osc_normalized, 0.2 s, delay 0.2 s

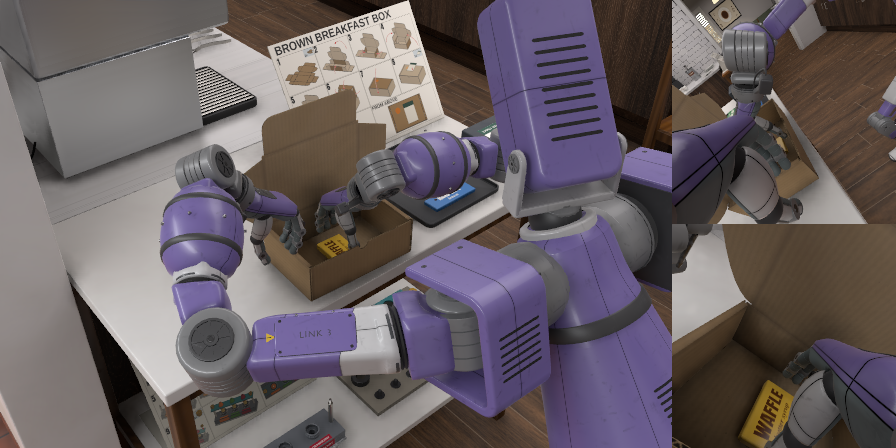R 533 60 903, 0 0 -100, 100 0 0, 90, tips 15 -6 124, 21 99 125, 4 99 125, -13 100 122. L 475 225 991, 0 0 -100, 0 100 0, 36, tips 15 -21 124, 21 -72 125, 4 -73 125, -12 -73 121. Base. Camera -370 709 1783, 65 -46 -60, -59 -81 -2

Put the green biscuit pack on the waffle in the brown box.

[-0.031, -0.208, 0.130, 0.002, -0.002, -0.015, -0.60, 0.001, 0.017, 0.007, 0.000, 0.010, 0.007, 0.000, 0.020, 0.000, 0.000, -0.006, 0.000, 0.000, 0.000, 0.000, 0.000, 0.000, 0.000, 0.24, 0.000, 0.000, 0.000, 0.000, 0.000, 0.000, 0.000, 0.000, 0.000, 0.000, 0.000, 0.000, 0.000, 0.000, 0.000]
